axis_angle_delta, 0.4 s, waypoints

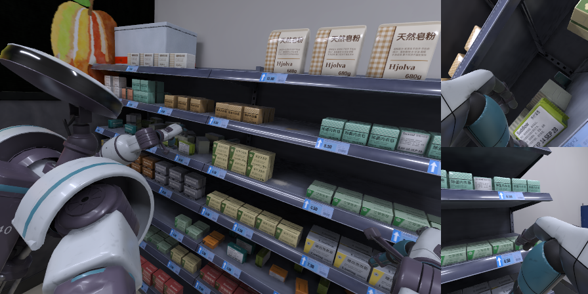R 530 -728 1164, 73 26 -63, 63 -60 49, 119, tips 21 -14 152, 30 130 154, 6 130 154. L 737 237 1195, 74 32 -59, -65 12 -75, 65, tips 21 -15 153, 30 -101 154, 6 -101 155. Base. Camera -118 -607 1501, 80 54 -26, 58 -81 10

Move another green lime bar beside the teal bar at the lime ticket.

right position: -0.1 0.0 0.1; rotation: 0.11 -0.95 0.28 0.1; thumb: 0.0 0.0 0.0; index: 0.0 0.0 0.0; middle: 0.0 0.0 0.0
left position: 2.5 -1.0 -0.2; rotation: 0.51 0.82 0.28 12.1; gripper: 6.6; thumb: 0.0 0.0 0.0; index: 0.0 0.0 0.0; middle: 0.1 0.0 0.0
base: 0.0 0.0 0.0
